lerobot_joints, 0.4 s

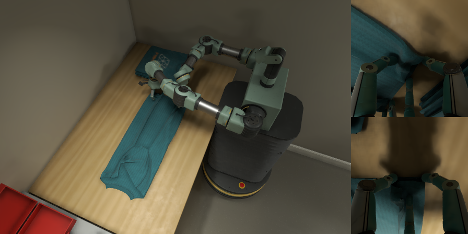R joints 91 10 -94 95 -122 104 83, 463 24 18, -1 0 -100, -86 52 1, 61, tips 0 -38 147, 33 19 146, -33 19 146. L joints 93 -3 -104 36 -109 101 -24, 644 20 19, 0 0 -100, 86 -51 0, 60, tips 0 38 147, 33 -19 147, -33 -19 147. Torso joints 266. Base. Camera 132 904 1297, 22 -50 -84, -93 -36 -3
{"right_j1.pos": 90.8, "right_j2.pos": 9.9, "right_j3.pos": -93.6, "right_j4.pos": 95.0, "right_j5.pos": -122.2, "right_j6.pos": 104.4, "right_j7.pos": 83.4, "right_grip.pos": 43, "right_thumb_x.pos": 0.0, "right_thumb_y.pos": -38.4, "right_thumb_z.pos": 146.7, "right_index_x.pos": 33.4, "right_index_y.pos": 19.3, "right_index_z.pos": 146.4, "right_middle_x.pos": -32.9, "right_middle_y.pos": 19.3, "right_middle_z.pos": 146.5, "left_j1.pos": 92.7, "left_j2.pos": -2.9, "left_j3.pos": -103.8, "left_j4.pos": 36.4, "left_j5.pos": -108.7, "left_j6.pos": 101.2, "left_j7.pos": -23.6, "left_grip.pos": 42, "left_thumb_x.pos": 0.0, "left_thumb_y.pos": 38.4, "left_thumb_z.pos": 146.9, "left_index_x.pos": 32.8, "left_index_y.pos": -19.0, "left_index_z.pos": 146.6, "left_middle_x.pos": -32.8, "left_middle_y.pos": -19.1, "left_middle_z.pos": 147.0, "t1.pos": 265.9, "forward.pos": 0.0, "left.pos": 0.0, "turn_left.pos": 0.0}

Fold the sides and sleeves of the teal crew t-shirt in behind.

{"right_j1.pos": 90.4, "right_j2.pos": 10.0, "right_j3.pos": -93.9, "right_j4.pos": 94.8, "right_j5.pos": -122.5, "right_j6.pos": 104.0, "right_j7.pos": 83.4, "right_grip.pos": 43, "right_thumb_x.pos": 0.0, "right_thumb_y.pos": -38.5, "right_thumb_z.pos": 146.7, "right_index_x.pos": 33.1, "right_index_y.pos": 18.7, "right_index_z.pos": 146.4, "right_middle_x.pos": -32.8, "right_middle_y.pos": 19.0, "right_middle_z.pos": 146.6, "left_j1.pos": 92.2, "left_j2.pos": -3.1, "left_j3.pos": -103.9, "left_j4.pos": 36.0, "left_j5.pos": -108.7, "left_j6.pos": 100.7, "left_j7.pos": -23.7, "left_grip.pos": 43, "left_thumb_x.pos": 0.0, "left_thumb_y.pos": 38.6, "left_thumb_z.pos": 146.9, "left_index_x.pos": 33.1, "left_index_y.pos": -19.0, "left_index_z.pos": 146.7, "left_middle_x.pos": -33.0, "left_middle_y.pos": -19.1, "left_middle_z.pos": 146.9, "t1.pos": 265.8, "forward.pos": 0.0, "left.pos": 0.2, "turn_left.pos": 0.0}
